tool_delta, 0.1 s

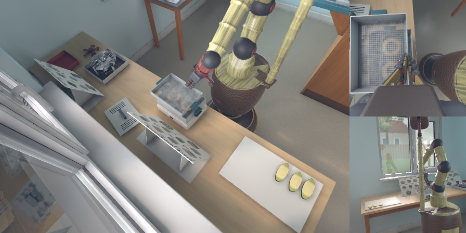R -9 852 701, -36 90 27, 66 4 75, 3. Base. Camera 1780, -10 86 50, 99 11 0

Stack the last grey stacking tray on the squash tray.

R498500502500499500498 B500500500
